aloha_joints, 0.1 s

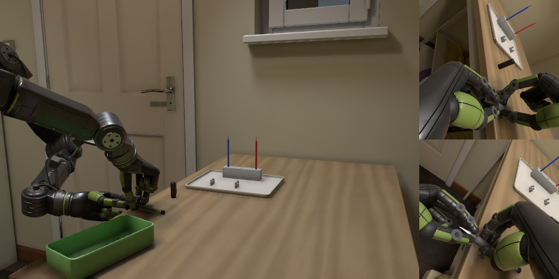R joints 85 1 -117 58 -52 33 137, 523 111 14, -1 1 -100, 18 98 1, 6, tips 16 36 124, 24 58 124, 7 56 125, -10 43 56, -22 42 51. L joints 24 22 -76 93 -52 -91 -155, 487 118 7, 97 -22 1, -22 -94 27, 1, tips 16 -38 124, 24 -54 126, 6 -53 125, -10 -43 58, -22 -41 52. Torso joints 369. Base. Camera 929 -667 317, -27 95 -17, 96 27 -2
[0.411, 0.389, -1.331, 1.627, -0.912, -1.583, -2.713, 0.01, 0.016, -0.038, 0.124, 0.024, -0.054, 0.126, 0.006, -0.053, 0.125, -0.010, -0.043, 0.058, -0.022, -0.041, 0.052, 1.487, 0.015, -2.043, 1.017, -0.901, 0.570, 2.396, 0.06, 0.016, 0.036, 0.124, 0.024, 0.058, 0.124, 0.007, 0.056, 0.125, -0.010, 0.043, 0.056, -0.022, 0.042, 0.051, 0.369, 0.000, 0.000, 0.000]

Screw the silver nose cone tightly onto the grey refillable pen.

[0.411, 0.390, -1.329, 1.631, -0.909, -1.583, -2.714, 0.00, 0.015, -0.039, 0.123, 0.024, -0.055, 0.125, 0.006, -0.056, 0.125, -0.010, -0.041, 0.061, -0.022, -0.041, 0.054, 1.465, 0.014, -2.046, 1.005, -0.904, 0.568, 2.380, 0.00, 0.018, 0.066, 0.111, 0.021, 0.044, 0.119, 0.005, 0.043, 0.118, -0.010, 0.043, 0.056, -0.022, 0.042, 0.051, 0.369, 0.000, 0.000, 0.000]
